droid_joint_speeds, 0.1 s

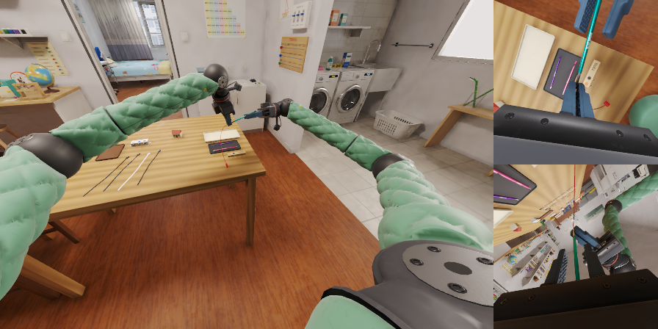R joints 56 60 -46 89 -28 67 126, 826 -356 191, 7 99 -8, -93 10 35, 30. L joints 89 6 -76 82 -104 85 -13, 827 -261 179, 26 -25 -93, -97 -6 -25, 3. Torso joints 475. Camera 142 -42 487, 72 -33 -61, -41 -91 0

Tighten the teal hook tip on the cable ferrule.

[0.02, 0.04, 0.02, -0.07, 0.04, 0.10, -0.01, 0.72, 0.00, 0.00, 0.00, 0.00, 0.00, 0.00, 0.00, 1.00, 0.000]
